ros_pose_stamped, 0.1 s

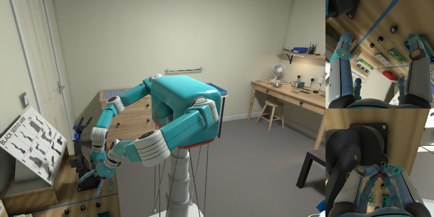R 502 -8 902, 18 -2 -98, -61 78 -12, 8, tips 0 -10 122, 9 0 123, 0 12 122, -13 0 123. L 517 144 934, 57 -6 -82, -82 10 -57, 126, tips 0 73 123, 73 0 123, 0 -73 123, -73 0 123. Base. Camera 504 897 1595, -37 -85 -38, -92 39 0
right_pose: {position: {x: 0.5019, y: -0.0075, z: 0.9021}, orientation: {x: -0.327, y: 0.941, z: -0.038, w: 0.081}}
right_gripper: {position: 0.0083}
right_thumb: {thumb_x: 0.0000, thumb_y: -0.0096, thumb_z: 0.1224}
right_index: {index_x: 0.0093, index_y: 0.0000, index_z: 0.1230}
right_middle: {middle_x: 0.0000, middle_y: 0.0121, middle_z: 0.1225}
right_ring: {ring_x: -0.0126, ring_y: 0.0000, ring_z: 0.1227}
left_pose: {position: {x: 0.5170, y: 0.1436, z: 0.9338}, orientation: {x: -0.634, y: 0.713, z: -0.222, w: 0.200}}
left_gripper: {position: 0.1261}
left_thumb: {thumb_x: 0.0000, thumb_y: 0.0728, thumb_z: 0.1231}
left_index: {index_x: 0.0728, index_y: 0.0000, index_z: 0.1234}
left_middle: {middle_x: 0.0000, middle_y: -0.0728, middle_z: 0.1231}
left_ring: {ring_x: -0.0728, ring_y: 0.0000, ring_z: 0.1231}
base: {forward: 0.0000, left: 0.0000, turn_left: 0.000}

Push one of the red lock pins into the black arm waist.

right_pose: {position: {x: 0.5027, y: -0.0087, z: 0.9006}, orientation: {x: -0.327, y: 0.941, z: -0.038, w: 0.081}}
right_gripper: {position: 0.0000}
right_thumb: {thumb_x: -0.0010, thumb_y: -0.0051, thumb_z: 0.1199}
right_index: {index_x: 0.0003, index_y: 0.0040, index_z: 0.1190}
right_middle: {middle_x: -0.0040, middle_y: -0.0035, middle_z: 0.1139}
right_ring: {ring_x: 0.0030, ring_y: 0.0040, ring_z: 0.1141}
left_pose: {position: {x: 0.5173, y: 0.1436, z: 0.9335}, orientation: {x: -0.634, y: 0.713, z: -0.222, w: 0.200}}
left_thumb: {thumb_x: 0.0000, thumb_y: 0.0727, thumb_z: 0.1231}
left_index: {index_x: 0.0727, index_y: 0.0000, index_z: 0.1235}
